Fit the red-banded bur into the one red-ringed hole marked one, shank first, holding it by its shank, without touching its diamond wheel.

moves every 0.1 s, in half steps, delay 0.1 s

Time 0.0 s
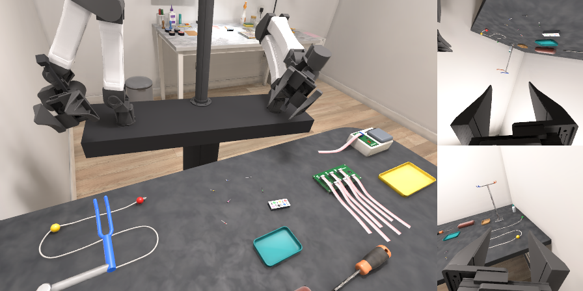C540 R407588370526514405409536480075 L557587401443517419579538452075

hold
R504500499499498504500 L497502491501502498500
R509502497499494510497 L490504478502502494500
R519504493498488518500 L481506461504506489500
R526508489498482527500 L473512446505508483500
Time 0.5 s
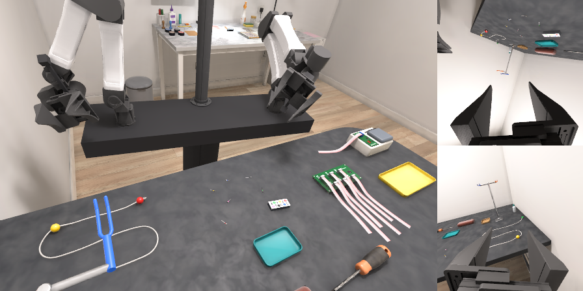C540 R409588369529515406408530476072 L554588398442520421579536451075

R530508491496478532500 L470520434506510481500
R530506491495476536495 L471526430507512479500
R528508490493478536500 L470532428507514477500
R528508490491478535500 L468532429505514476500
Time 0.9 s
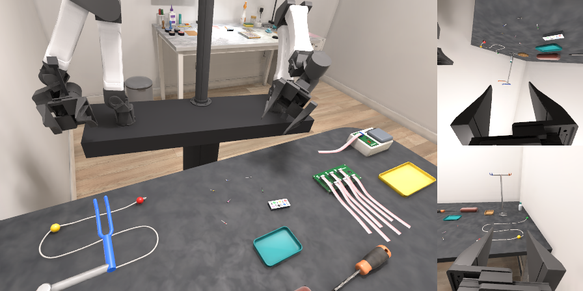C540 R415589367539520410408508461067 L549593384439532427580528446075

R528508492492478533500 L468534434505514476500
R528508492490478532496 L470538434505516476500
R526510491489478534500 L472542435507516477500
R526508491487478534500 L473548439507516477500
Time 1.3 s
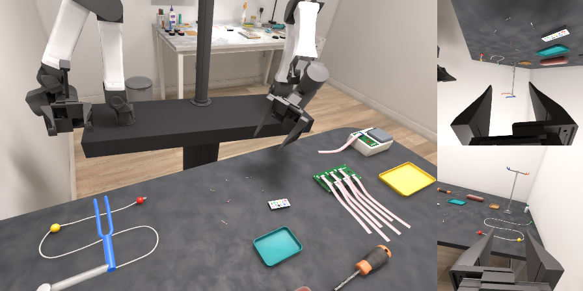C540 R421591366548524415416485448063 L542600371438544435577517439075

R524506489485478533500 L474550444507516477500
R526504489484478533495 L474550448505518476500
R524504491482478532500 L475546452505516478500
R524504491482478532500 L477542459504514480500
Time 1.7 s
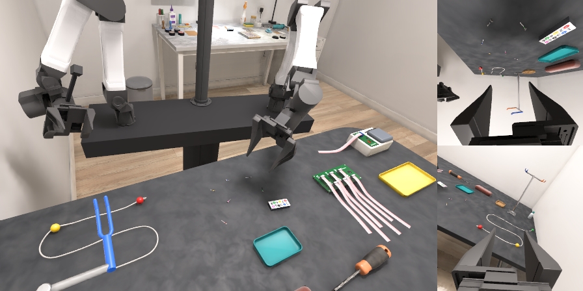C540 R425592364554526420427466440058 L538608362439554442572509431075

R524506489482478532500 L480538464505512485500
R525506487480478529496 L484534470504512487500
R525504487480478529500 L487528473504510489500
R525502487478478529500 L490524478501508490500
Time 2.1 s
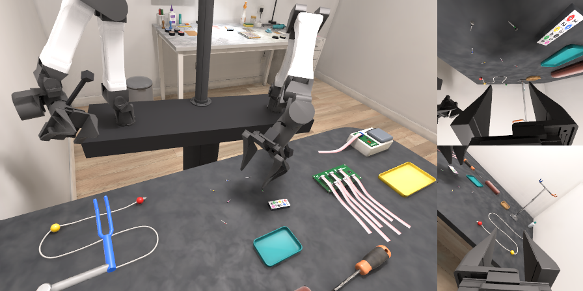C540 R430593362560527425446445436054 L534614355440561449567504426075

R527502487478478529500 L490518484500506492500
R529504488478478531495 L493512489
R531504487478478531500 L495508494
R531506487477478528500 L499504497501502498500
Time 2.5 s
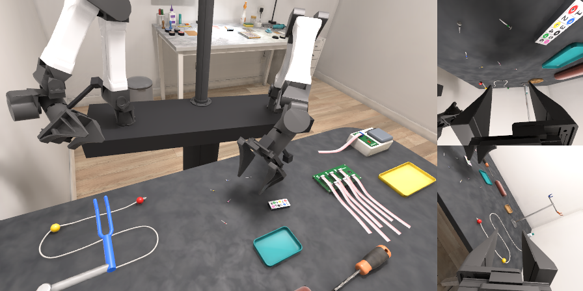C540 R436594360566530431468428438049 L533617352440564451564501424075

R534506485477478526500
R536506486478476529496
R538508487478476529500
R538510487479476527500
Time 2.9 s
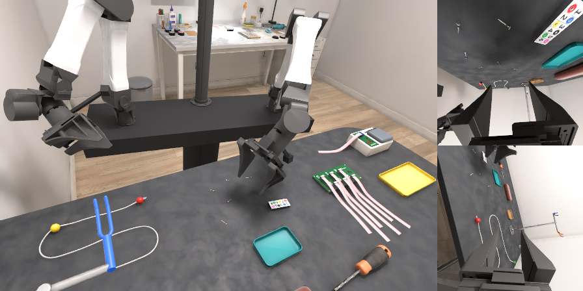C540 R443596357571533437491416446045 L533617352440564451564501423075

R540510485477478528500
R540510485477478528495
R543512484477478528500
R543514484478478529500
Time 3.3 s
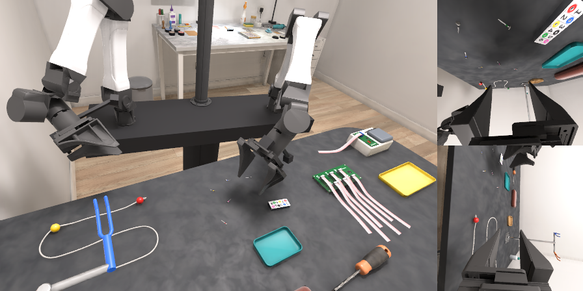C540 R452599355574539445518410460040 L533617352440564451564501423075

R545512483478478529500
R546512481477478528496
R550516482477478528500
R549518484478480529500
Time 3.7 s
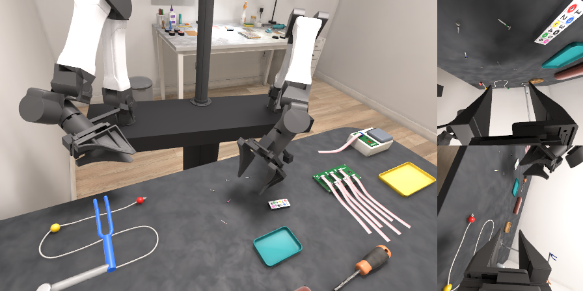C540 R460601352574544449537410476036 L533617352440564451564501423075

R549518484478480529500
R549518484477480528495
R552518483477480528500
R550518482477480528500
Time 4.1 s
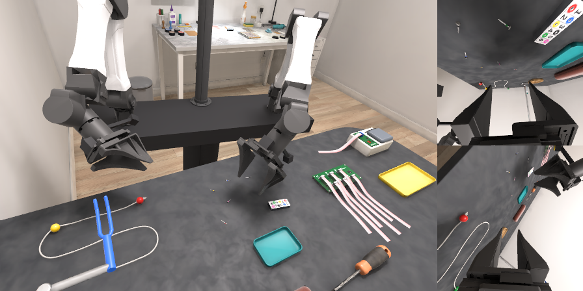C540 R471605349571553453558419497031 L533617352440564451564501423075

R550518482477480528500
R550520482477480528496
R552520483477480528500
R552520481477480528500
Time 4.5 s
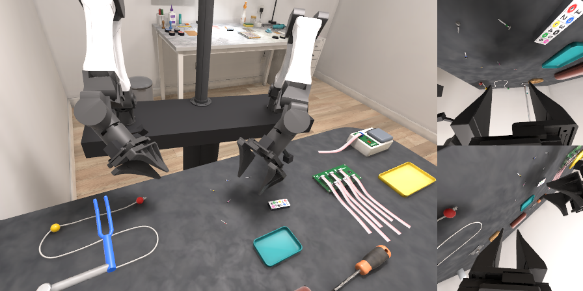C540 R481609346566559454572432517027 L533617352440564451564501423075

R552522481477480526500
R552524481477480526495
R552524483477480528500
R552524483477478528500
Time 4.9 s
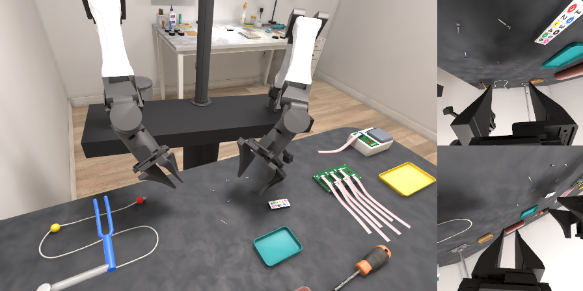C540 R491614343561564454579451536022 L533617352440564451564501423075

R552524481477478528500
R552526483477478526496
R553526485477480526500
R555526486479480527500
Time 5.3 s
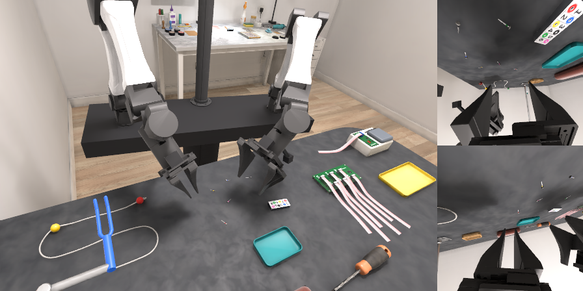C540 R500618340556568453580470552018 L533617352440564451564501423075

R553524485479480527500
R545524489480480523497
R537522495485484521500
R532520497489488515500
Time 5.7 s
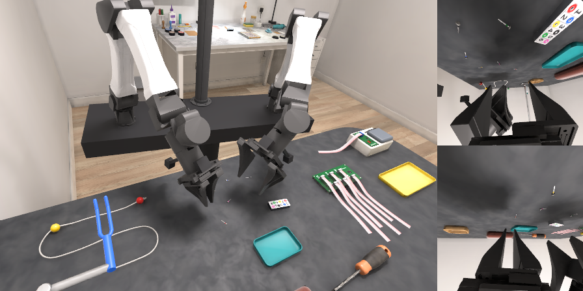C540 R509623338551570450576491565015 L533617352440564451564501423075

R526514498492490512500
R515510498493494508500
R509506499496496505500
R504504499
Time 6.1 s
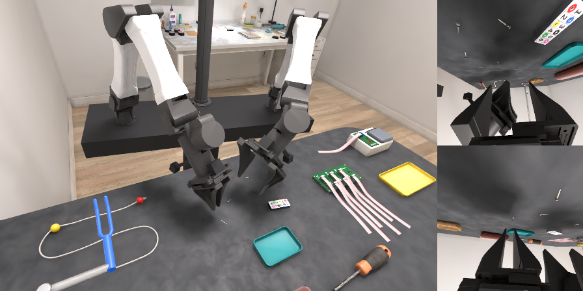C540 R513626338549572450572500569015 L533617352440564451564501423075

hold
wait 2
R511510493498500499500
R519518487495500496500
R526526485494502494500
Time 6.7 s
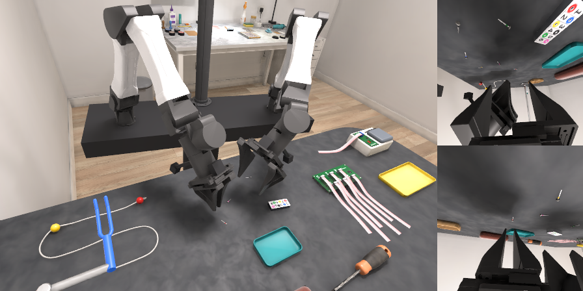C540 R514626337549571449572500569015 L533617352440564451564501423075

R526528485494502492500
R525526487
R520524489497502495500
R515518492
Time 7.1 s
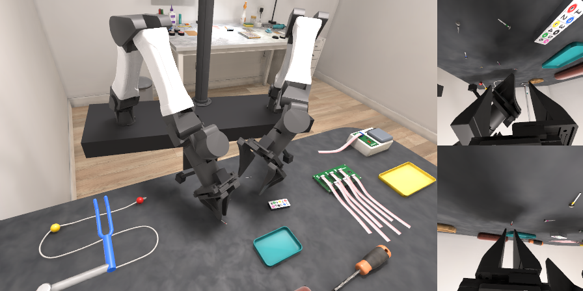C540 R518632334551567447573499569015 L533617352440564451564501423075

R510514495
R504514499500500500500
R501514503501500503500
R499520504503500503500
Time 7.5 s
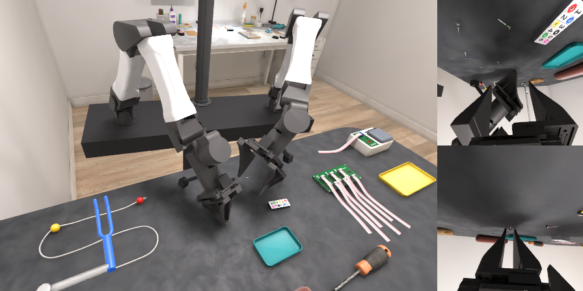C540 R520634334552567446573499569015 L533617352440564451564501423075

R496526507505500504500
R492530512505500506500
R490534518506500506500
R486536517
hold
R486536517508500509500
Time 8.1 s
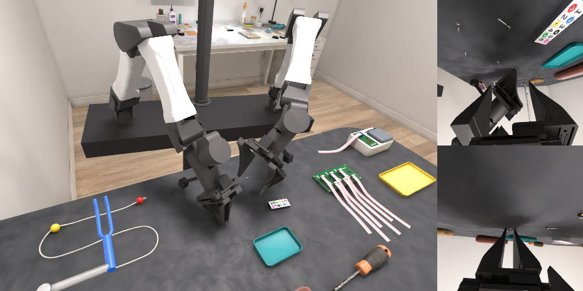C540 R520635334551567446573499568015 L533617352440564451564501423075

hold
hold
R486536517508500507494
hold
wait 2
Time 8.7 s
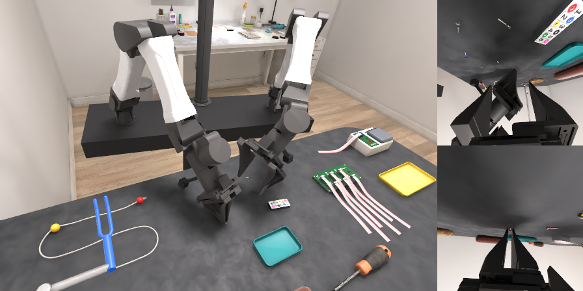C540 R520634334552567446573499568008 L533617352440564451564501423075

R486536517508500509497
hold
hold
hold
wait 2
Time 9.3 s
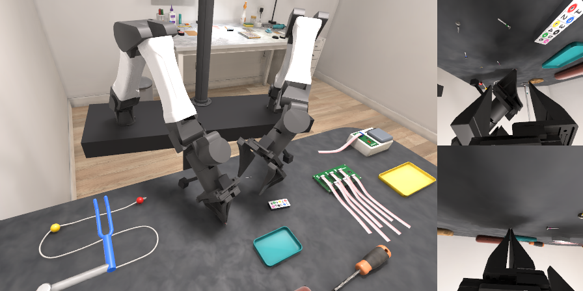C540 R520634334551567446573499568001 L533617352440564451564501423075

R493520508505500506500
R499506502501498503500
R499494502502492501500
R499484504501482503500
R497472501501472503500
R497464495500464500500
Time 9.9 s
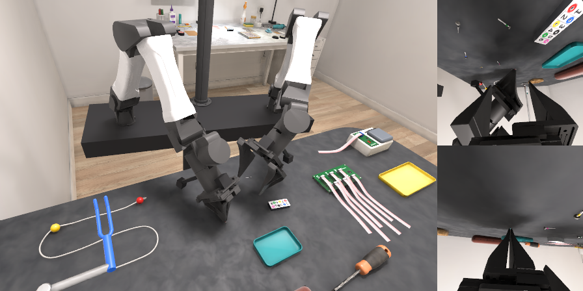C540 R519634334555568451567499574001 L533617352440564451564501423075

R498468493499460497500
R498480493499460497500
R497490497498460499500
R496494499498460499500
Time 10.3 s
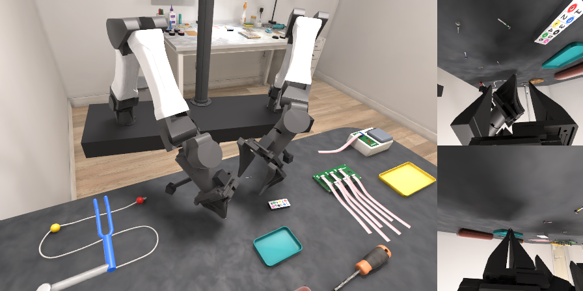C540 R518629334567568469542499591001 L533617352440564451564501423075

R494500500502460501500
R491504501504460501500
R491506501502460501500
R493506502501460503500
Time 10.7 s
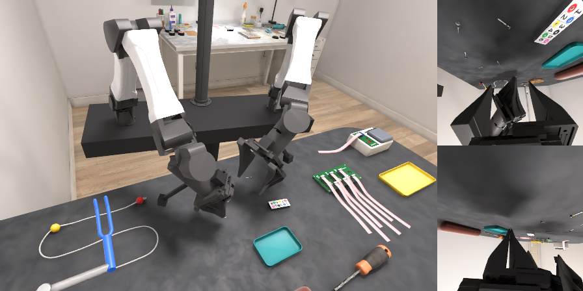C540 R517629334573568489516499599001 L533617352440564451564501423075

R494504500501460503500
R494500498502460501500
R492502498502460501500
R492504498502460501500
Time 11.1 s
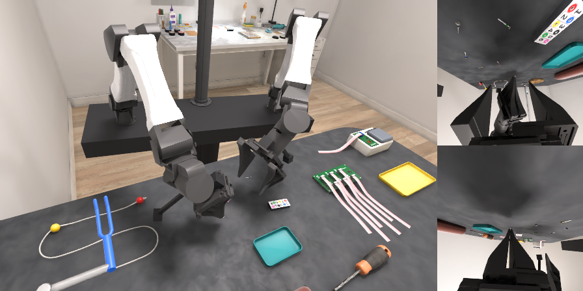C540 R516629334573568507492499600001 L533617352440564451564501423075

R492506500502460501500
R493508502502462501500
R493514502502464501500
R494520500502468501500
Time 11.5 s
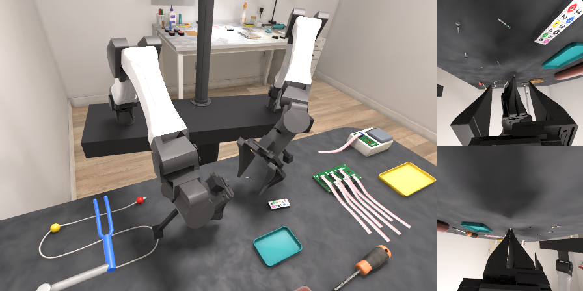C540 R515630334568569526465498594001 L533617352440564451564501423075

R494524498502478501500
R496526499502486501500
R496522499
R498518499
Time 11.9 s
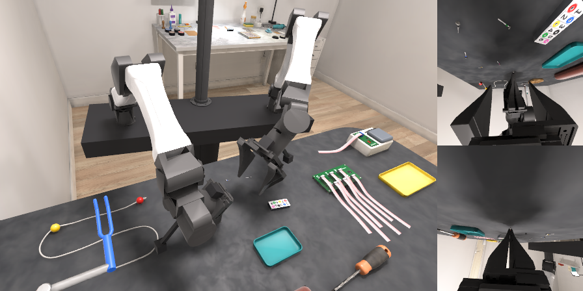C540 R514635334562569536452497588001 L533617352440564451564501423075

R498512499
hold
hold
R498510499501500498518
hold
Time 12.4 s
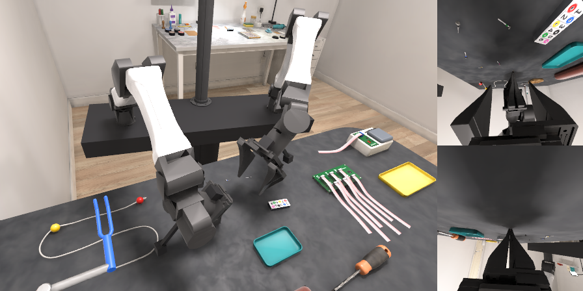C540 R514635333563569536452498588014 L533617352440564451564501423075

hold
hold
R494506505
R492494504
R482478498
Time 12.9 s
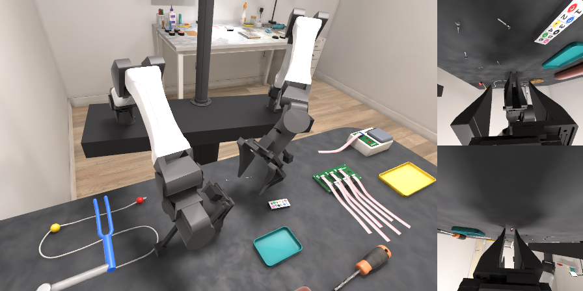C540 R514634333563568536452498588019 L533617352440564451564501423075

R467458485
R467450484498504506505
R482456497495512517500
R496468513492522525508
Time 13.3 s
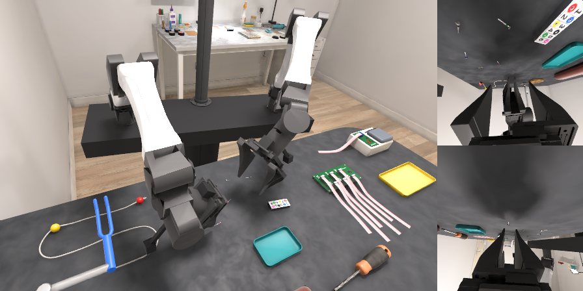C540 R509628332560572535455494589024 L533617352440564451564501423075

R496476520492528527500
R495482524492530525505
R497484524491530522500
R497484524492534520505
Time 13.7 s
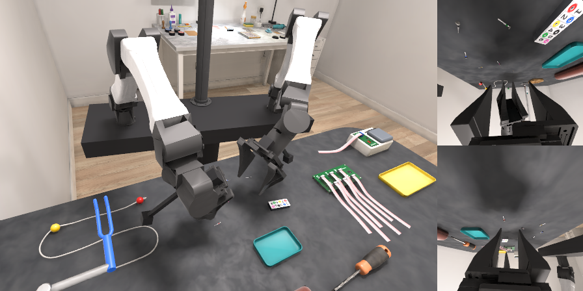C540 R508625336553582522472493596034 L533617352440564451564501423075

R497482522489534515500
R497484522488536513505
R497484522489536509500
R500486521487538507505
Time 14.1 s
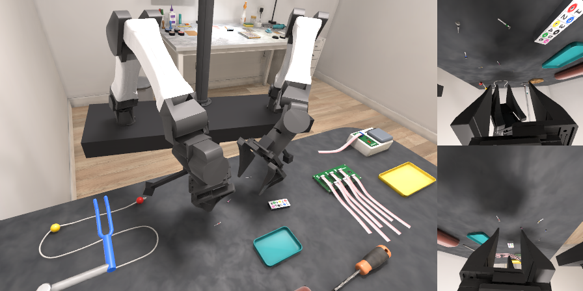C540 R507623341546589504496497600044 L533617352440564451564501423075

R498486520486538504500
R498488520487538500504
R498490520489538496500
R497492518487538494504
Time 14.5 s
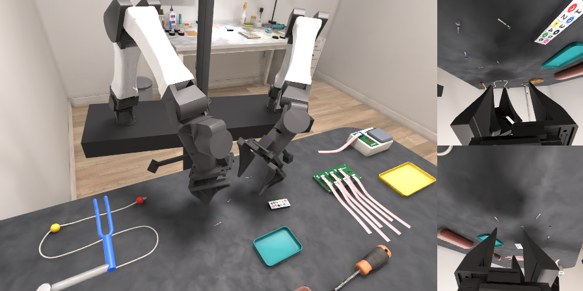C540 R507621345543589483525506597053 L533617352440564451564501423075

R497492518488538492500
R497492518488538490505
R498492518489536488500
R498492520490536486504
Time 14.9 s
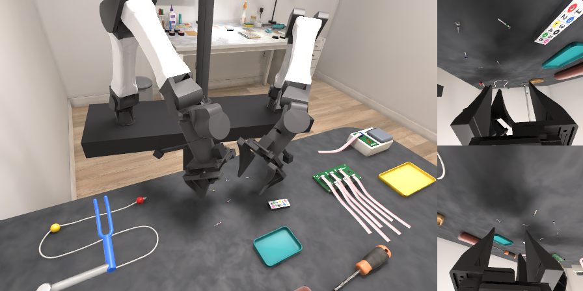C540 R506620348541585468547510588062 L533617352440564451564501423075

R498492520488536484500
R498494518489536482503 L492508491503502497483
R497494518489534480500 L481516480504508493500
R497494516492532479504 L469520465505512491469
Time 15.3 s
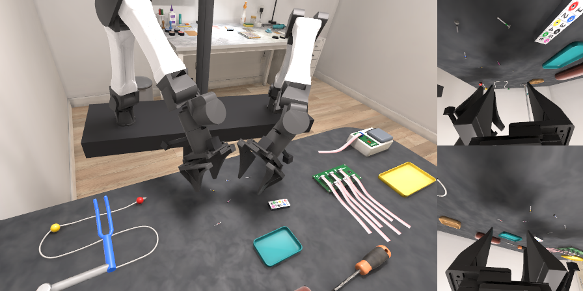C540 R506619352540578452568510573069 L532618351441565453563501423059

R497494516492530479500 L462520459507516490500
R498494514494526479500 L463518457507516490486
R498494512493520483500 L466518462507514490500
R500496508495514488500 L472518470507510492491
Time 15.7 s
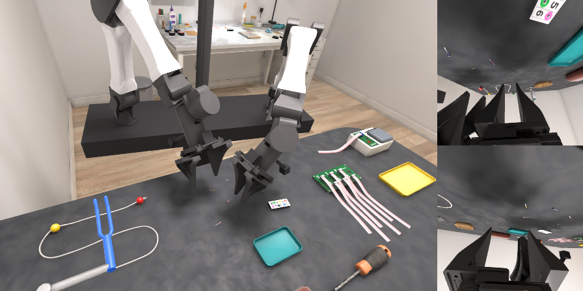C540 R505619356540570440582502557073 L524621342441571462554501416023

R501496504497510491500 L476516476504508493500
R499496502498506493500 L482514484504506493500
L487510488504506495500
hold
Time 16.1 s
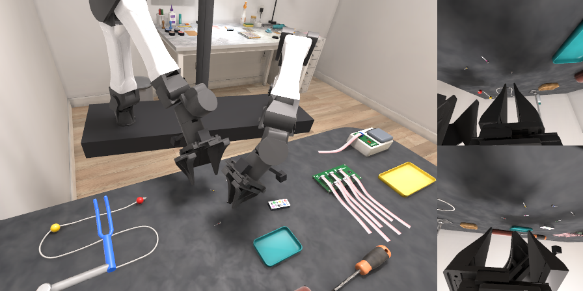C540 R504619356540567438585499553073 L520623339441574467550501414014

hold
L498504499501500498497
hold
hold
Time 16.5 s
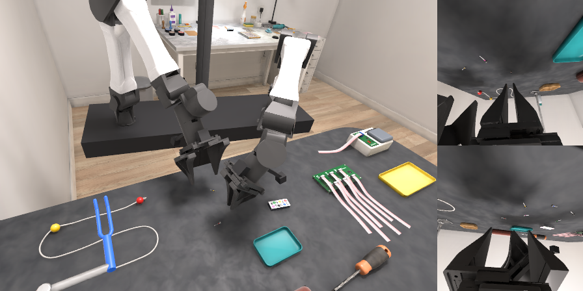C540 R504619356540567438585499553073 L520623338442574467550501414011

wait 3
L490512491497502503500
L481518480494502506500
R502496501 L471522472493502510500
L466522468490502512500
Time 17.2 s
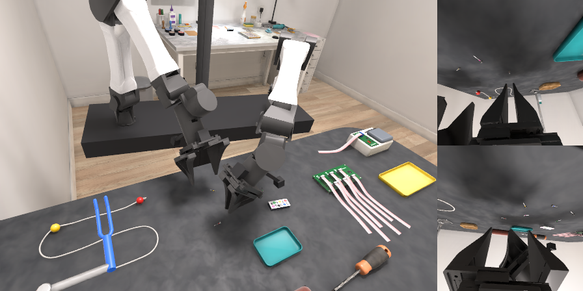C540 R504619356540567438585499553073 L517625335439571465550500413011

L467518471490502512500
L470516476491502510500
L476512482493502508500
L483510488
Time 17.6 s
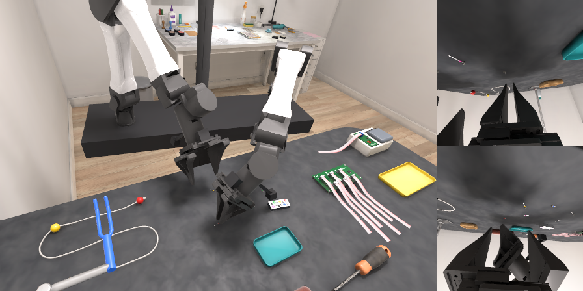C540 R504619356540567438585499553073 L512628330434564461549497413011

L490512497501500503500
L498516506504500501500
L501516509504500499500
L499520510505500497500
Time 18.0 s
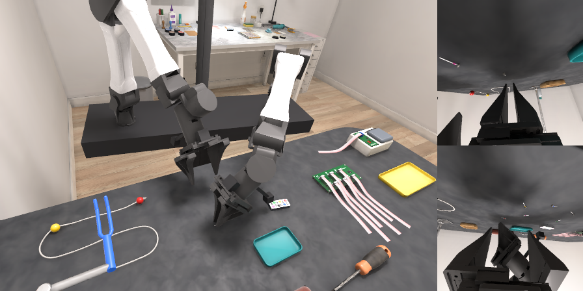C540 R504619356540567438585499553073 L511629330434564462549498413011

L504520508507500498500
L506520508
hold
L498510506
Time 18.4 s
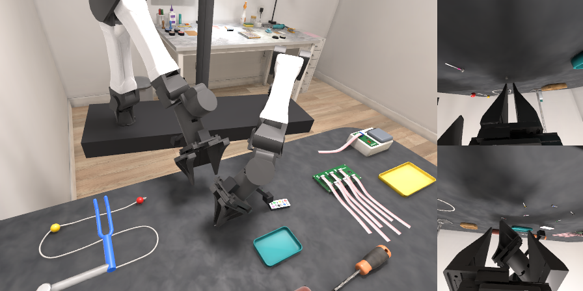C540 R504619356540567438585499553073 L512631331434566463549499413011

L498510506503500499500
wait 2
L505514506504500499500
L504514508
L499514510505500497500
L501514511505500497500
L506514508
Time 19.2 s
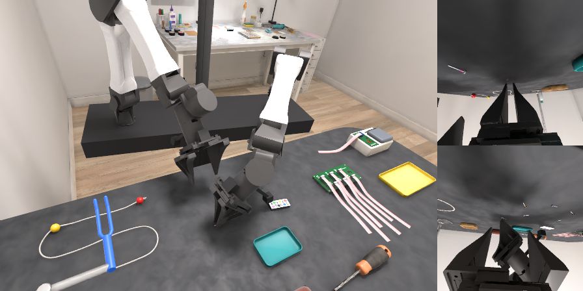C540 R504619356540567438585499553073 L512632332435567464549500413011

L501514509504500499500
L501516509
L500516508504500499500
L500518506
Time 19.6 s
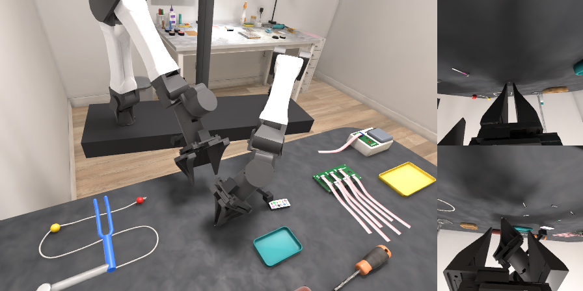C540 R504619356540567438585499553073 L513633332435567464549501413011

L502520507504500499500
L499530510507502498500
L500540513509500497500
L508544515
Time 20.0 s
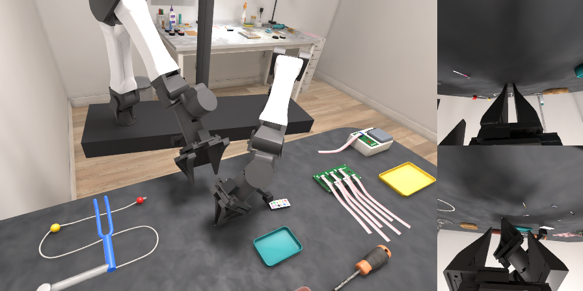C540 R504619356540567438585499553073 L512633333435568465549502413011

L511546518509500497500
L506548521512500495500
hold
hold
L511546520510500495497
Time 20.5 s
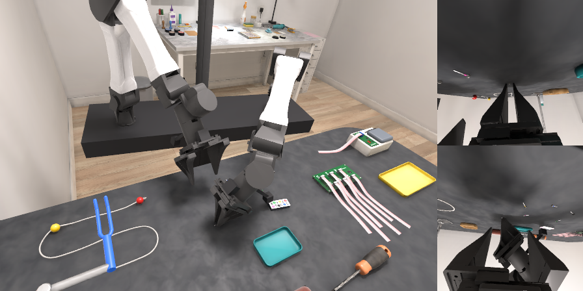C540 R504619356540567438585499553073 L512634333435568465549503413011

hold
L506548523
hold
hold
L508546521512498495497
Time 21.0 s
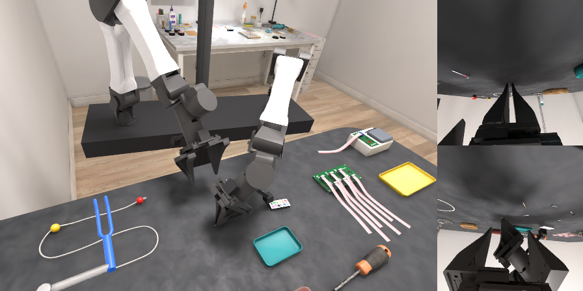C540 R504619356540567438585499553073 L512633332435567465549502413007

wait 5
L503532516508500496500
L501518511505500497500
L501504509505500497500
L500490506503500499500
